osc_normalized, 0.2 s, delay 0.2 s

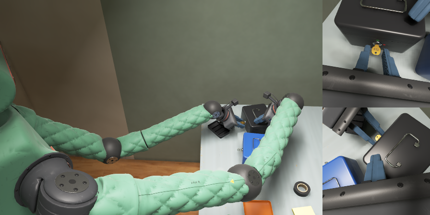R 996 -262 95, -13 60 -79, 97 23 1, 0. L 985 -185 38, 63 -41 -66, -63 -77 -13, 27. Camera -10 -698 1172, 50 54 -68, 69 -72 -7

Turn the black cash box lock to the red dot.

[0.010, -0.026, 0.208, 0.000, 0.000, 0.000, 0.97, -0.087, 0.052, 0.098, 0.000, 0.000, 0.000, 0.51]
